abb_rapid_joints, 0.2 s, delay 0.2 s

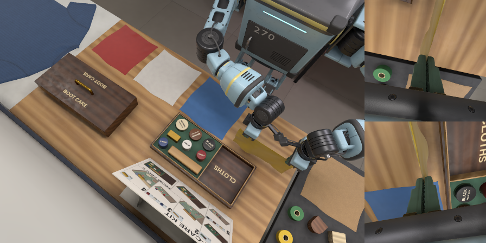R joints 101 -8 -87 68 -99 90 -15, 474 113 134, 1 0 -100, 100 0 1, 2. L joints 103 55 -89 104 86 -87 -41, 479 297 137, -1 1 -100, -100 1 1, 2. Torso joints 465. Base. Camera 926 45 969, -37 -19 -91, -56 82 6
T_ROB_R: MoveAbsJ [101.5,-8.0,-87.4,67.7,-98.9,90.5,-14.5], vmax, fine, tool0;
T_ROB_R: g_MoveTo 1.9;
T_ROB_L: MoveAbsJ [103.3,55.0,-89.4,103.9,85.9,-87.4,-41.4], vmax, fine, tool0;
T_ROB_L: g_MoveTo 1.8;
Set_torso [465.5];
Set_base [0.0,0.0,0.0];

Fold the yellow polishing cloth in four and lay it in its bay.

T_ROB_R: g_MoveTo 0.0;
T_ROB_L: g_MoveTo 0.0;
